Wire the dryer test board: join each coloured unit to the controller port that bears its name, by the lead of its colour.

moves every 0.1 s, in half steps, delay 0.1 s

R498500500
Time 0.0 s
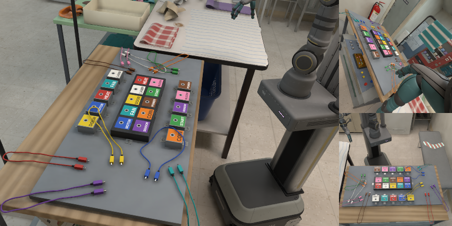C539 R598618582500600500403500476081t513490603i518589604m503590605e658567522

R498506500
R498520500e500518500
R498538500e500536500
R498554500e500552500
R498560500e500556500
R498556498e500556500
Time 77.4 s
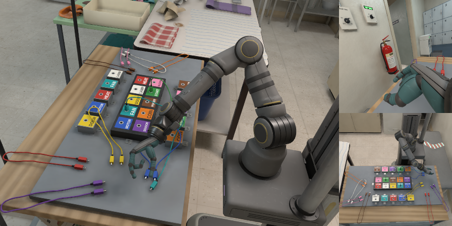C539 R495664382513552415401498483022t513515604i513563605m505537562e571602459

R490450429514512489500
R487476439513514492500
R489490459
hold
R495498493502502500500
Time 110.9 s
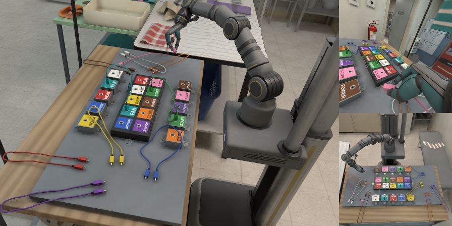C539 R518653555517588455407499463002t512528604i514547605m506538553e577610524

B500570500
B500572500
B501572500
B501571500
B500567500
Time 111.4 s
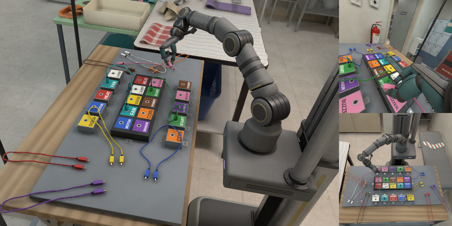C539 R512653520517588455407499463002t512528604i514547605m506538553e571610488

B500563500
B500557499
B500551499
B500542500
Rt505525489 B500533500
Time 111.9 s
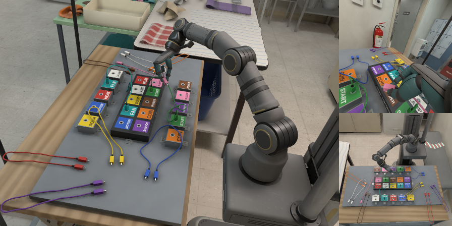C539 R507653488517588455407499464002t512528604i514547605m506538553e566610457

B500523500
B500512500
hold
hold
B500500500
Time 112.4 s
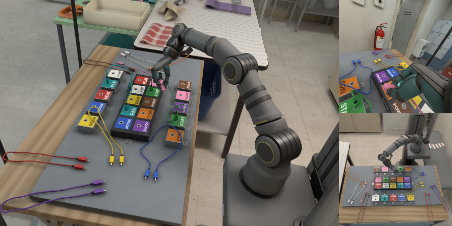C539 R506653478517588455407499463002t514528604i514547605m506538553e565610446

hold
R498498500502500502500
R497496517513500506500
R494492538527502514500
R493492562547504522500
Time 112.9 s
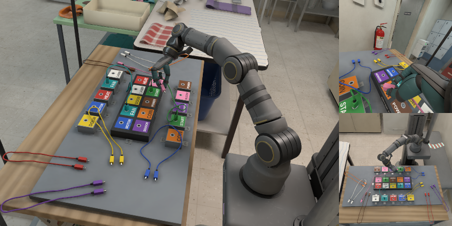C539 R506653479516589456407498463002t514527604i514547605m506538553e565609446

R490494583562506530500
R488496595571506534500
R487496600575504536500
R487498600576504538500
R487498602576504538500
